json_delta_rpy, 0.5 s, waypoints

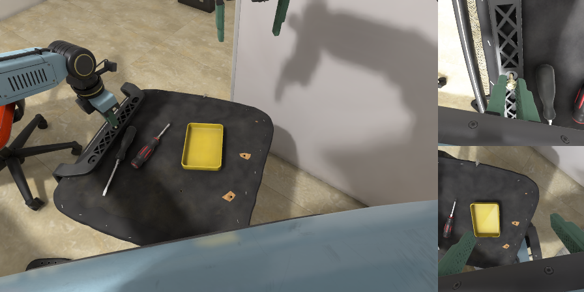R 521 -156 843, 0 0 -100, 0 -100 0, 110. L 551 228 594, 1 1 -100, -72 -69 -1, 14. Camera 89 -12 1110, 52 -10 -85, -18 -98 0

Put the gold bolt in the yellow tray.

{"right": {"position": {"x": -0.1, "y": -0.1, "z": -0.2}}, "left": {"position": {"x": -8.3, "y": -19.1, "z": 32.4}, "rotation": {"roll": -2.0, "pitch": -1.1, "yaw": -0.9}, "grip": 0.00}}
